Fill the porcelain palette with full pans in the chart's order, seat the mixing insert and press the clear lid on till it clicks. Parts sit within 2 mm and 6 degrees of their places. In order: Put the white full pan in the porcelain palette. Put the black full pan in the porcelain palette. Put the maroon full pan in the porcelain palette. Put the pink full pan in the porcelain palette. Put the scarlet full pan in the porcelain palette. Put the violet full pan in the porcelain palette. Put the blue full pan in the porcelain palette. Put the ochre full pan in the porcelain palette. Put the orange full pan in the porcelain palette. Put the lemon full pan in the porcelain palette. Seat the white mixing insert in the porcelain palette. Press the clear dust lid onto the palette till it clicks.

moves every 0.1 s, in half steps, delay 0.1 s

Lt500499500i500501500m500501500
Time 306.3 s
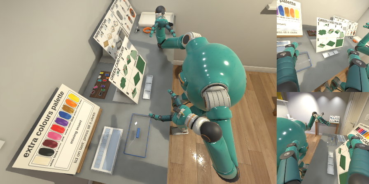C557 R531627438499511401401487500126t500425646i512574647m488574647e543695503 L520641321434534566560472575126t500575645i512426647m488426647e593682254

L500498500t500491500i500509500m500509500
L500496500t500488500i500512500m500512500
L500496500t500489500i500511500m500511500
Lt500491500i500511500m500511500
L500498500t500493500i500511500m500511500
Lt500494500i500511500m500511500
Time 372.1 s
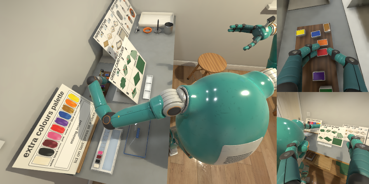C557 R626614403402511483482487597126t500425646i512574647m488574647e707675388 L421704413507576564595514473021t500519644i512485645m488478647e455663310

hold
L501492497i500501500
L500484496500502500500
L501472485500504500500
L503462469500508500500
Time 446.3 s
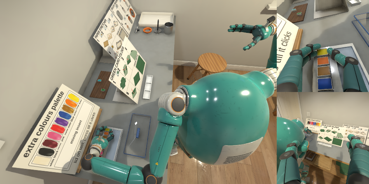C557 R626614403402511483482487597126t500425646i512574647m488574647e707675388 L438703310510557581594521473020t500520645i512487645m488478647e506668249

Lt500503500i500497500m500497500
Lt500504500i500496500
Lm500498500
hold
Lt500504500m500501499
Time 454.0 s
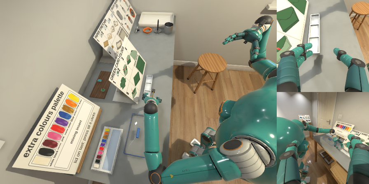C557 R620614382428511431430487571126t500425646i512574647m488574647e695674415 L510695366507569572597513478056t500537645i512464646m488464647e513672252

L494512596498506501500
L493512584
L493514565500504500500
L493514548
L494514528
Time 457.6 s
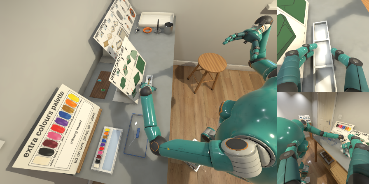C557 R620614382428511431430487571126t500425646i512574647m488574647e695675415 L505706394507570571596515475039t500530645i512478645m488468647e516676281

L500472489
L501462480
L501456463
L500452444
L497450426
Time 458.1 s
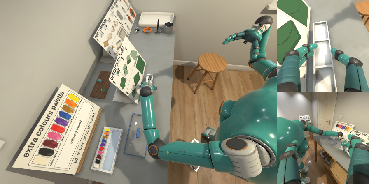C557 R620614382428511431430487571126t500425646i512574647m488574647e695675415 L505697388507570571596516475039t500530645i512478645m488468647e514673277

L493452415
L487458409
L481464405
L476470404499502498500
L472474404
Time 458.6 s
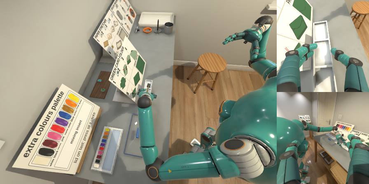C557 R620614382428511431430487571126t500425646i512574647m488574647e695675415 L502685364507570571596516475039t500530645i512478645m488468647e510667255

L467480403
L463484403
L460490406
L455494406
L452498409
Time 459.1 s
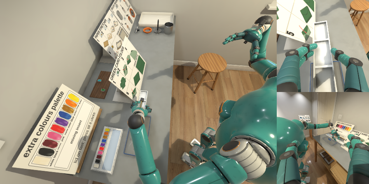C557 R620614382428511431430487571126t500425646i512574647m488574647e695675415 L492680338508570571595515474039t500530645i512478645m488468647e514660232

L449500410
L445506412
L443510413
L440512416
L440516420
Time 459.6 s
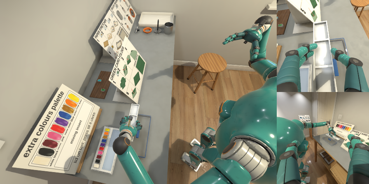C557 R620614382428511431430487571126t500425646i512574647m488574647e695675415 L476682312508570571595515474039t500530645i512478645m488468647e522657217

L436520422
L435524424500502500500
L432528428
L433532431
L437534443
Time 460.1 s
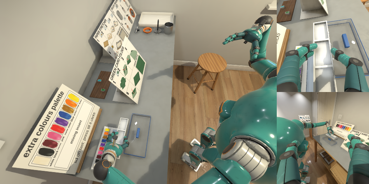C557 R620614382428511431430487571126t500425646i512574647m488574647e695675415 L460687293509570571595515473039t500530645i512478645m488468647e522658218

L445534452
L459534466
L472530477
L482522487
L492516495
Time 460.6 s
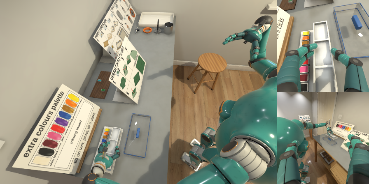C557 R620614382428511431430487571126t500425646i512574647m488574647e695675415 L449696283509570571595515473039t500530645i512478645m488468647e517659225

hold
hold
hold
L497506497498500501500
L496512495498498501500
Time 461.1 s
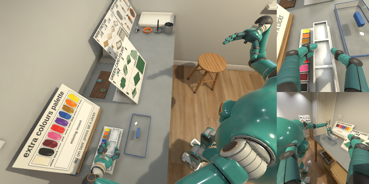C557 R620614382428511431430487571126t500425646i512574647m488574647e695675415 L448698282509570571595515473039t500530645i512478645m488468647e517660226

L499514496
L499512498
L499510498
L500508500
L500508500
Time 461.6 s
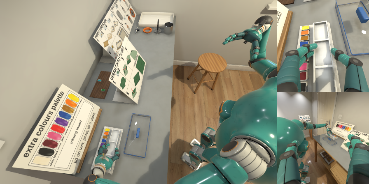C557 R620614382428511431430487571126t500425646i512574647m488574647e695675415 L448701281508571570595515474039t500530645i512478645m488468647e517661227

L500508500
L500506500
hold
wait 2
Lt500496499m500506499
Lt500501500m500501500
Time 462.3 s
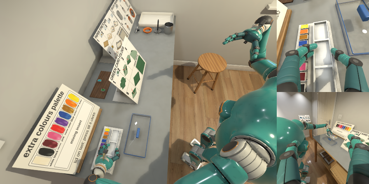C557 R620614382428511431430487571126t500425646i512574647m488574647e695675415 L448702281508571570595515474039t500530645i512478645m488468647e517661227

Lt500502500i500498500m500498500
Lt500503500i500497500m500497500
Lt500503500i500495500m500496500
hold
Li500493501m500500499
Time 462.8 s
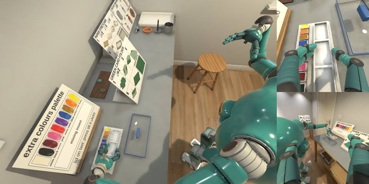C557 R620614382428511431430487571126t500425646i512574647m488574647e695675415 L448702281508571570595515474045t500533645i512475645m488465647e517661227

Lt500501500i500493501m500502500
Lm500502500
hold
Lt500501500i500498500
hold
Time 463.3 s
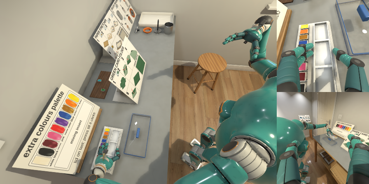C557 R620614382428511431430487571126t500425646i512574647m488574647e695675415 L448702281508571570595515474051t500535645i512467646m488466647e517661227

hold
L501488502t500508500i500491500m500492500
L503476503500496500500
L510466505500488500500
L517462506500482500500e527484447
L525460510500476500500
